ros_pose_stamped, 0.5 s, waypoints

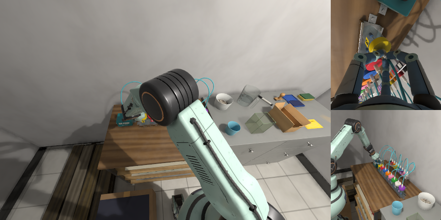R 555 313 921, 57 -8 -81, 80 -13 58, 7, tips 0 -14 147, 8 5 141, -9 5 141. Base. Head -6 50. Camera 44 200 1552, 64 -7 -76, -11 -99 0
pose: {position: {x: 0.5551, y: 0.3131, z: 0.9212}, orientation: {x: 0.725, y: 0.618, z: 0.201, w: 0.228}}
gripper: {position: 0.0069}
thumb: {thumb_x: 0.0000, thumb_y: -0.0137, thumb_z: 0.1467}
index: {index_x: 0.0082, index_y: 0.0054, index_z: 0.1411}
middle: {middle_x: -0.0094, middle_y: 0.0052, middle_z: 0.1411}
base: {forward: 0.0000, left: 0.0000, turn_left: 0.000}
head: {pan: -0.105, tilt: 0.872}

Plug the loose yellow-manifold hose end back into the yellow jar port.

pose: {position: {x: 0.5578, y: 0.3148, z: 0.9266}, orientation: {x: 0.726, y: 0.619, z: 0.198, w: 0.225}}
gripper: {position: 0.0130}
thumb: {thumb_x: 0.0000, thumb_y: -0.0119, thumb_z: 0.1468}
index: {index_x: -0.0146, index_y: -0.0046, index_z: 0.1249}
middle: {middle_x: 0.0155, middle_y: -0.0042, middle_z: 0.1254}
base: {forward: -0.0002, left: -0.0001, turn_left: 0.000}
